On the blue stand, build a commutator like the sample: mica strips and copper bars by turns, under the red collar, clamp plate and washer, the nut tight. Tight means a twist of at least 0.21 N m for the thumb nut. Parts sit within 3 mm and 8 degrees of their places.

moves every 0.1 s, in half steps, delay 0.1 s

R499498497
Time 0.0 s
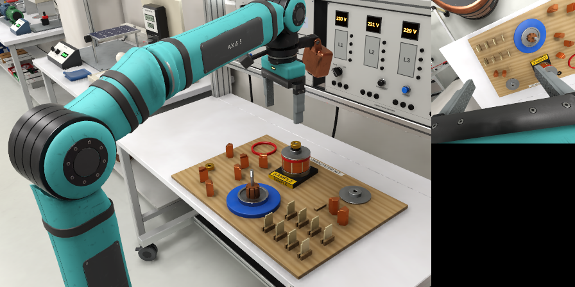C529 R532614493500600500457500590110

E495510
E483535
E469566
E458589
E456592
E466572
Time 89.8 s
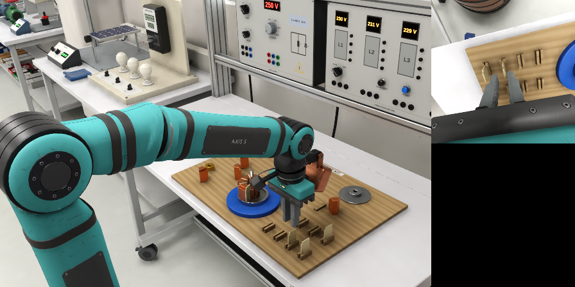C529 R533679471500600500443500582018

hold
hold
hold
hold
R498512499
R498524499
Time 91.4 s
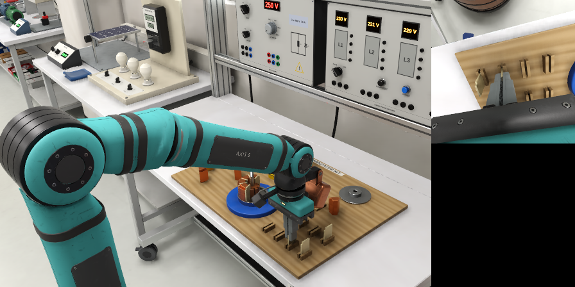C529 R533690471500600500443500582003

hold
R498496499
R498486499
R498468499
R498440499
R499420502
R495418511500490500500
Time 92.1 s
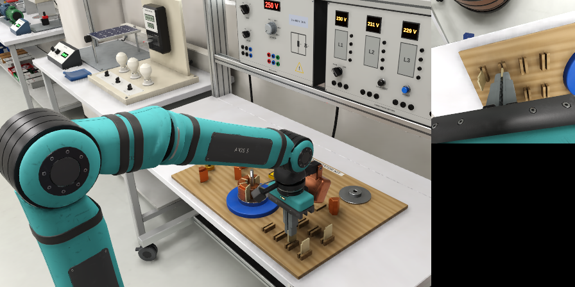C529 R533684471500600500443500582003

R488434528500478500500
R474460558500454500500
R462480589500430500500
R450494616500408500500
R443498632500396500500
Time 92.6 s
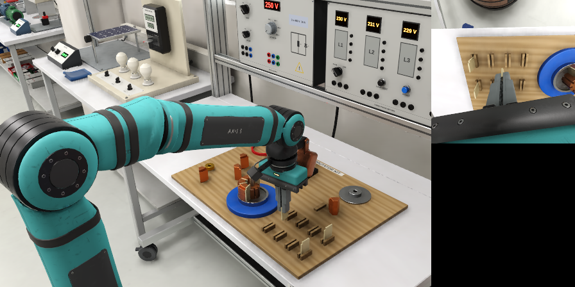C529 R528674481501600500423501563003

R439500639501390502500
R441498637501392502500
R449500619501406502500
R459498595502426502500
R472500560502452502500
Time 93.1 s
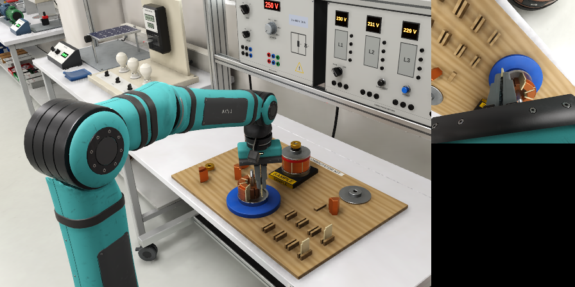C529 R517674509501600499400501495003

R485498531502474500500
R494498511
hold
hold
hold
hold
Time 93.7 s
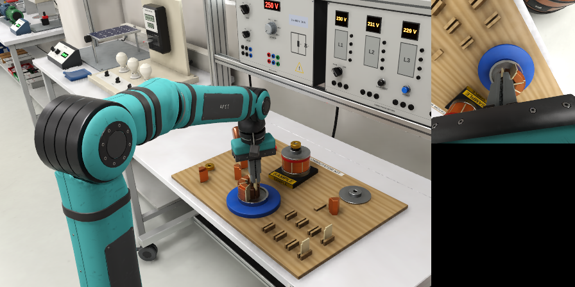C529 R515674515501600500402501479003

R501502496
R501508496
R499512496502500502500
R498512498
R498512498
R498512500
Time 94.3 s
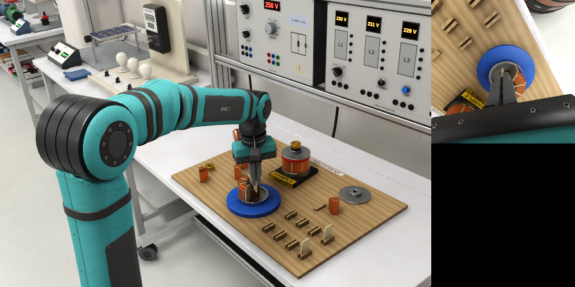C529 R515676515500600500402500479003

R498514498
R498512498
R500512498
R500512500
R500512500
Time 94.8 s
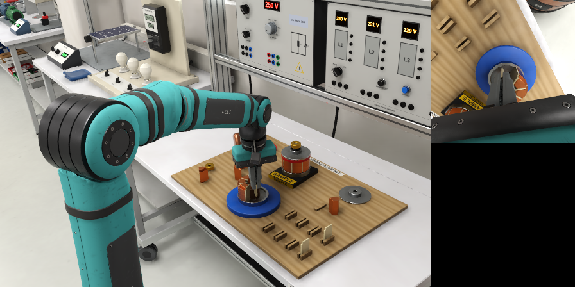C529 R515680515499600500402500479003

R498512500
R498512498
R498512498
R498512498
R500510498
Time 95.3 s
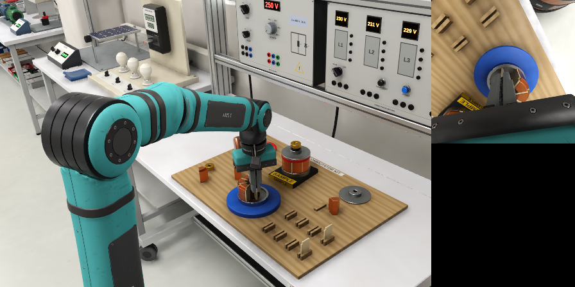C529 R515683515500600501402500479003

R500510498
R500508498
hold
R498500498500500498510
R498500498500500498507
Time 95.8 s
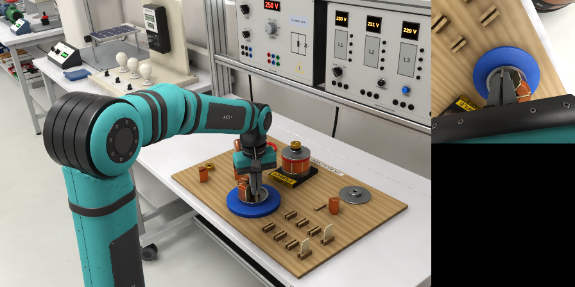C529 R515685515499600501402500479003

hold
hold
hold
hold
R500484498
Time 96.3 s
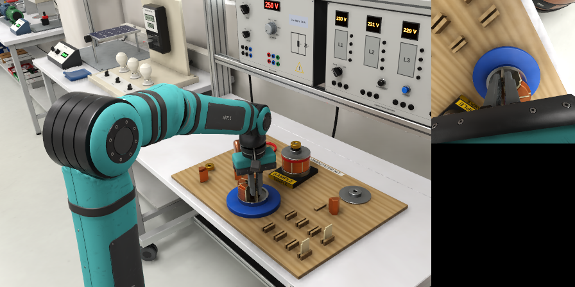C529 R515685515500600501402500479009

R500466498
R500438498
R498416498
R498404498
R496406501500502500500
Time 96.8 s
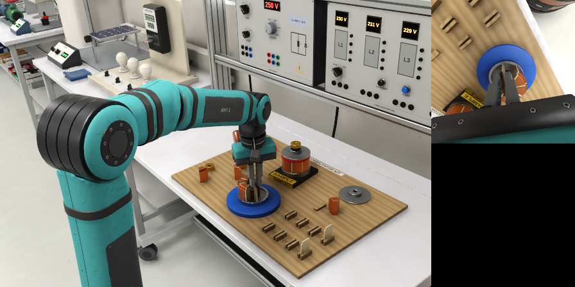C529 R515675515500600501402501479009

R484428515500512502500
R467454532500528502500
R442478558500550500500
R421490579500570500500
R404500596500586500500
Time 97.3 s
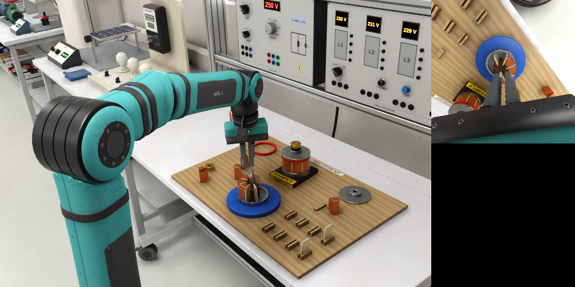C529 R509664521500600500400500497009

R394512604500594502523
R391530609500598502500
R391550610501598502500
R396566605500592500500
R404574595500584500500
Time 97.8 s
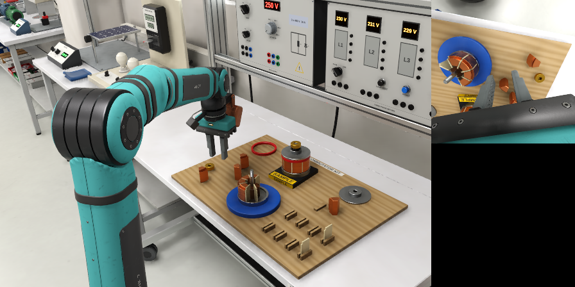C529 R488669543500600500420500560032

R426572574501566502500
R448564550501546501500
R474544525502526501500
R486526510
hold
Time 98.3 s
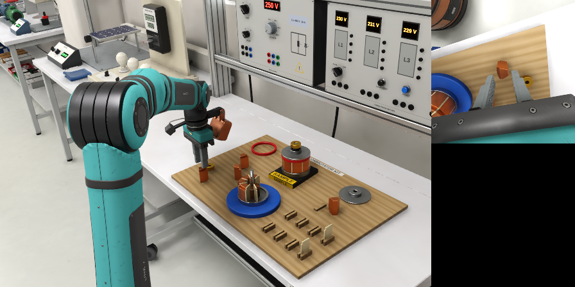C529 R475683556500600499449500586032

hold
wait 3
R500498496
hold
hold
R499496497
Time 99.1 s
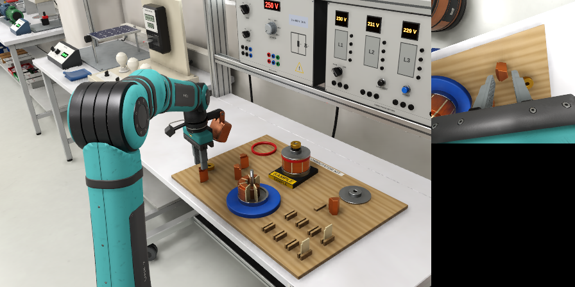C529 R475684556500600500449500586032

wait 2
R499506497501500498500
R499514497
R499516497
R500510500
R500504500
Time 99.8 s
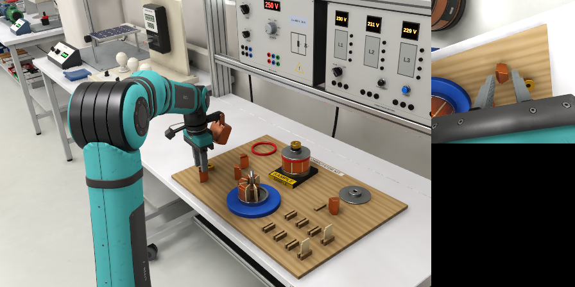C529 R475686556500600500449500586032

R498500499502500501468
R499498497
hold
hold
hold
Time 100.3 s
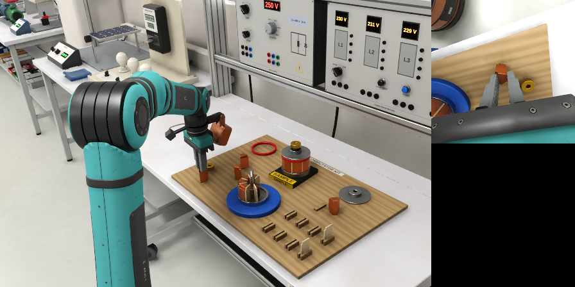C529 R475686556500600501449499586017

hold
R499494497
R502482497501502498500
R506466490501504498500
R521438473500512500500
R538414450500522500500
R563396425500536500500
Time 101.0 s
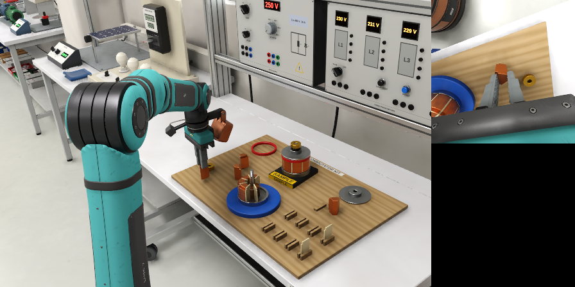C529 R477681554500600501452499588017

R582394403502546501500
R595410387502552501500
R599432381502556501500
R601460379501556498500
R599480383500556498500
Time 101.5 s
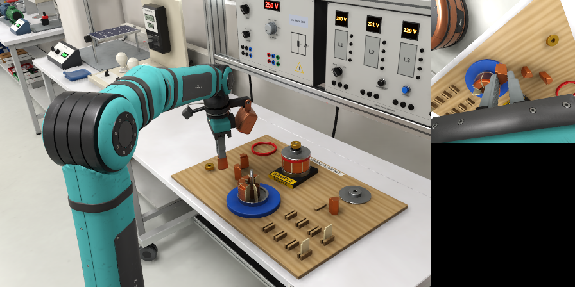C529 R494663534499600503484497599017

R589492393500550498500
R575496411500542498500
R551498436500530498500
R532498461
R514498482500508500500
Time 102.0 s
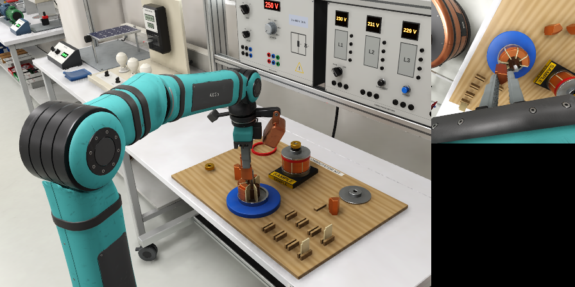C529 R510661515501600503516497599017

R505498491
R499504496
R500512498
R500522498
R500528498
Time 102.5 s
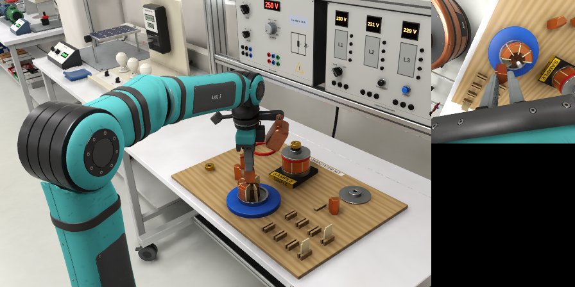C529 R511663514501600503518497598017

R500520498
hold
R498500498
hold
hold
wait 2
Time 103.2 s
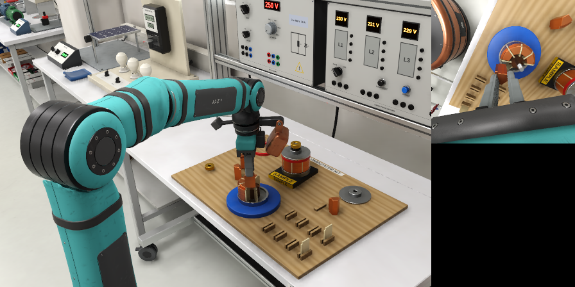C529 R511667514501600503518497598017

R500500498
R500504498
R500508498
R500510498
R500510498
R500510498
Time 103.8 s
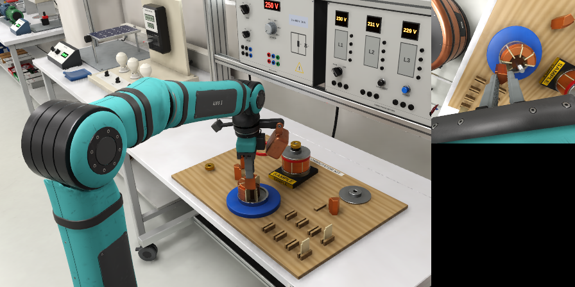C529 R511669514501600503518497598017

R500510498
R500512500
R500512500
R498512500
R498510500
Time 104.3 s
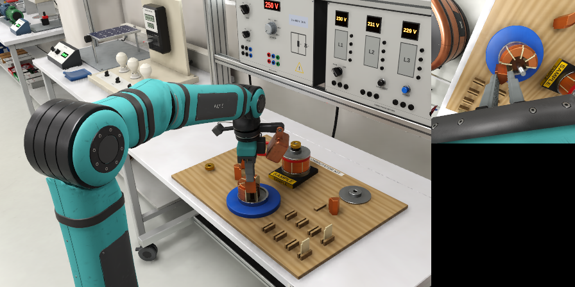C529 R511672514501600503518497598017

R498510500
R500510500
R500512500
R500510500
R500510500
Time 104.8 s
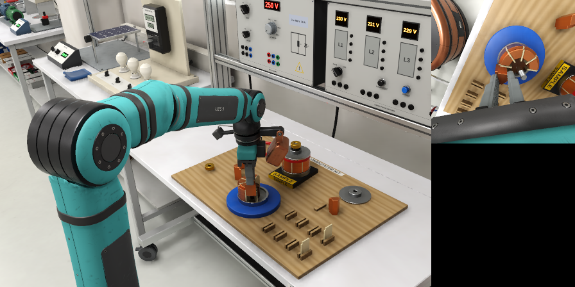C529 R511675515501600503518497598017

R500510500
R500510500
R500510502
R500510500
R500512500500500498508
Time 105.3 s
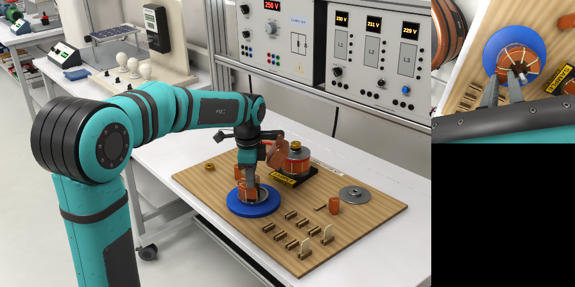C529 R512678515501600503518497598017

hold
R498504498500500500510
R498500498500500500503
R500498500
hold
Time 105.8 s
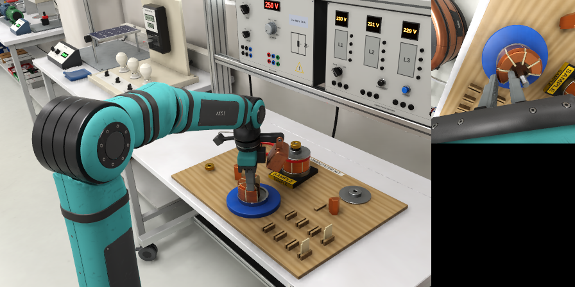C529 R512679515501600503518497598021

hold
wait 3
R499480494
R498466490
R501458484500498500500
R506464477500492500500
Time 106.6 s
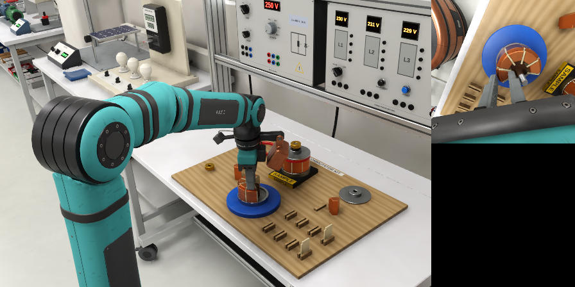C529 R512677515501600503518497598021

R521478456500482500500
R535488429500470500500
R552494398498458500500
R562496375498448500497
R569498364498442500500
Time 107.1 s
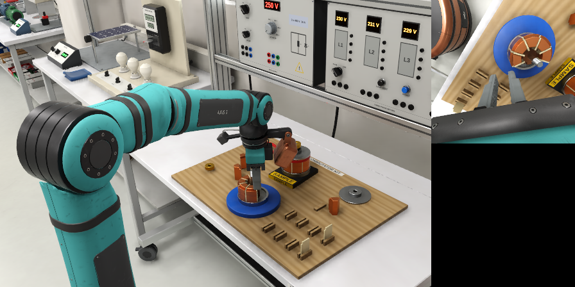C529 R517673505501600503503497600021

R572498359498440498500
R573498358496440498500
R571498362497442497500
R564498375496448499500
R554498394496456498500
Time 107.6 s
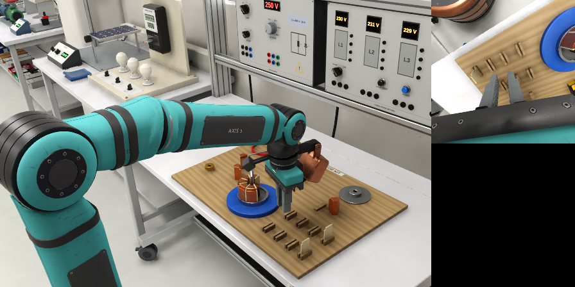C529 R531673477500600502462498593018

R537498427496470498500
R522500455497480498500
R508512479
R504526491
R500546497
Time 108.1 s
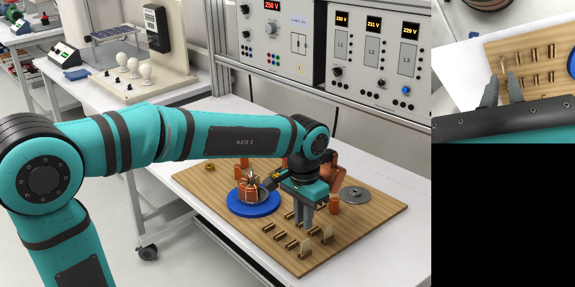C529 R539673462500600500443500582018

R498556499
R498546499
R498528499
hold
R498502499
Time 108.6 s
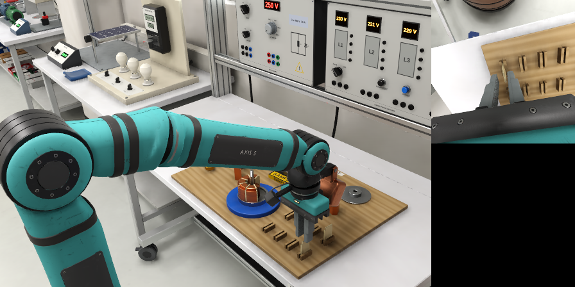C529 R539683462500600500443500582018

hold
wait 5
R499498502
hold
hold
R498498499
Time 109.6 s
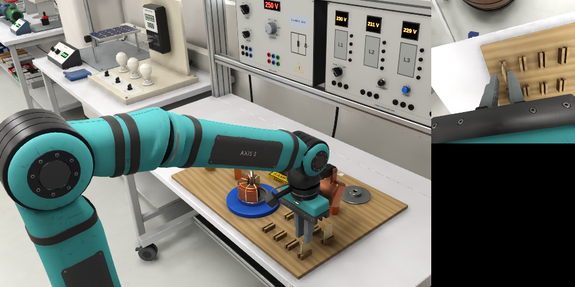C529 R539683462500600500443500582018

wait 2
R498512499
R498524499
R498536499
R498536499500502500500
R498524499
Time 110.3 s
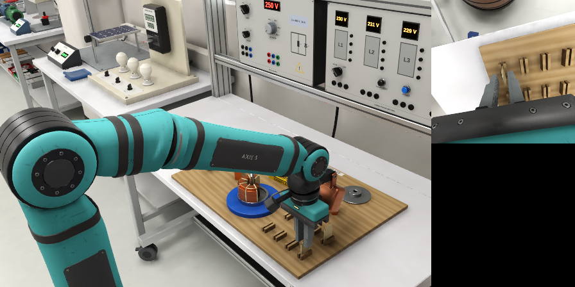C529 R539688462500600500443500582018

R498512499
hold
R498500499500500500483
hold
hold
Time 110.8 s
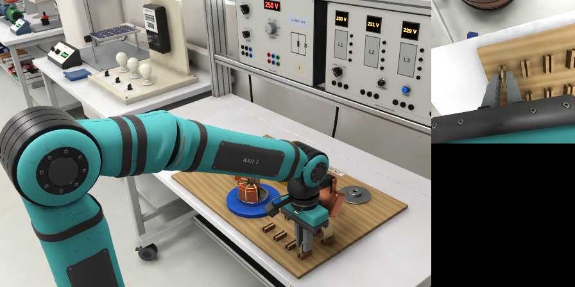C529 R539690462500600500443500582003

hold
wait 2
R498496499
R498484499
R498468499
R498440499
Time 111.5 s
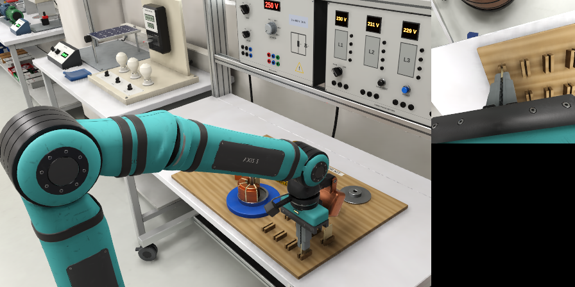C529 R539689462500600500443500582003

R499420502501498498500
R499418512500488500500
R498434528500474500500
R497460557500448500500
R492480585500422500500
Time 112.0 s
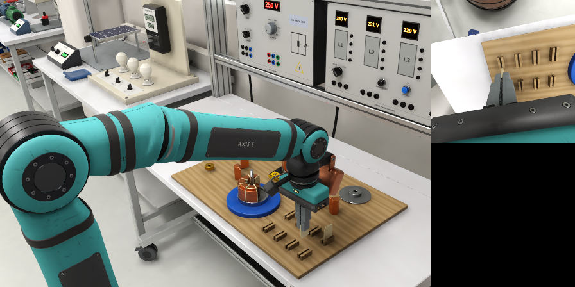C529 R539675464500600500437500577003

R485494610501398501500
R478498623501384501500
R469500629501376502500
R462498629501372502500
R453498628502370502500
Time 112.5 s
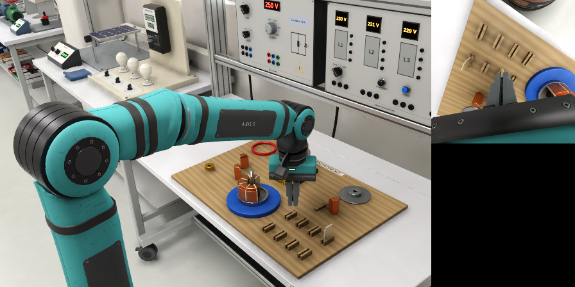C529 R535674488500600499401500513003

R447498624502372502500
R440498616502376500500
R438500605502386501500
R446498584502406501500
R457498560502430501500
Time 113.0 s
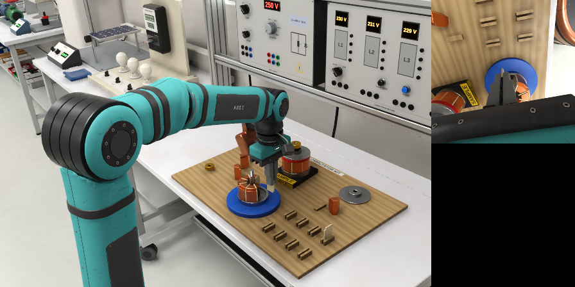C529 R524674512500600500427500432003

R475498535501460501500
hold
R495498503500494500500
hold
hold
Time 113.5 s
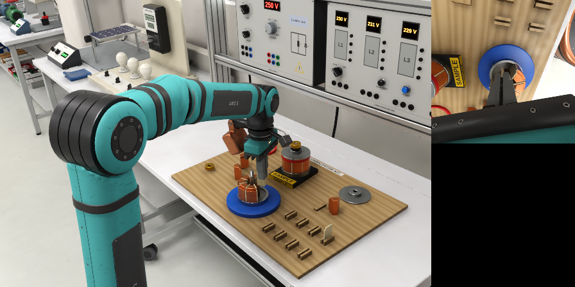C529 R520674518500600500446500416003

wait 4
R501498497
hold
hold
R500500496
R500504496501500502500
R501508494
R501510497
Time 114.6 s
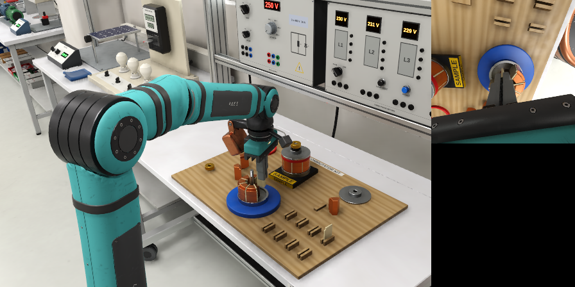C529 R520675518500600500446500416003

R501512497
R499512498
R499512498
R499512498
R499512498
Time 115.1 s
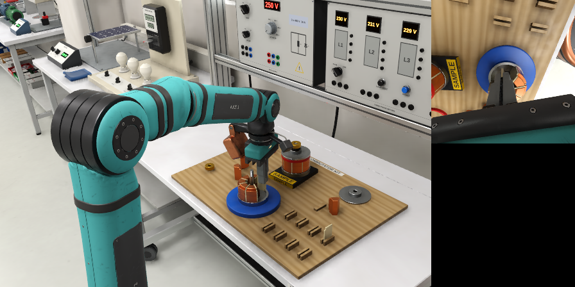C529 R520678518499600500446500416003

R499512498
R499512498
R499512498
R499512498
R499512498
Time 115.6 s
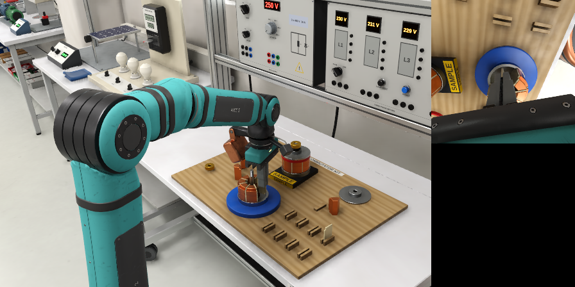C529 R520681518499600500446500416003

R499512498
R499512498
R499512498
R499510498
R499506498
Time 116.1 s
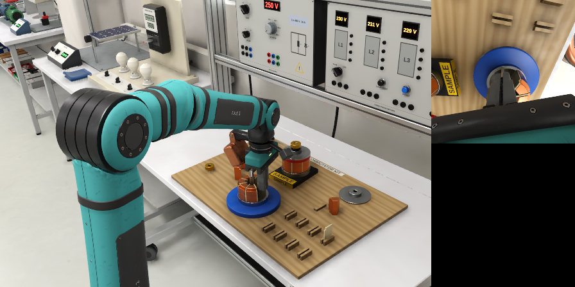C529 R520684518499600500446500416003

hold
hold
R498500497502500499510
R498500497500500500507
hold
R501498497500500500500
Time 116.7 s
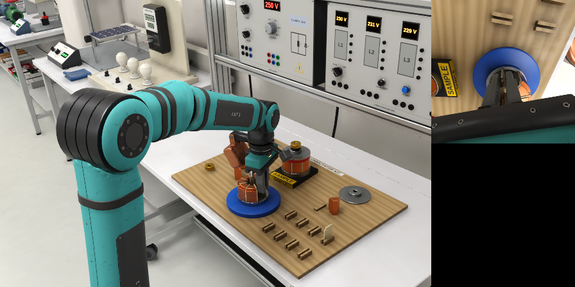C529 R520685518500600500446500416008

hold
hold
R499496498
hold
hold
R499484498
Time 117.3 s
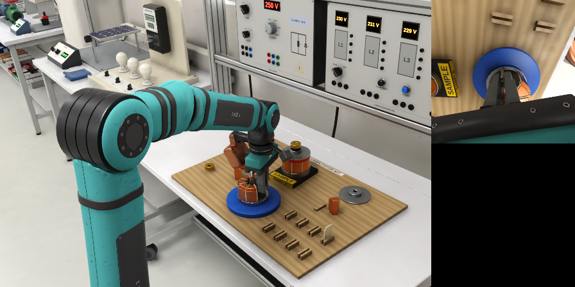C529 R520685518500600500446500416009

R499468498
R499442498
R499428498
R499434498
R501454502500504500500
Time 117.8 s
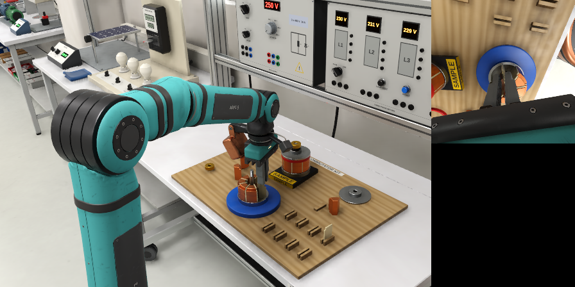C529 R520676518500600500446500416009

R508476516500518500500
R514490536500536500500
R522496565500566500500
R522496589500592500500
R520498607500612500500
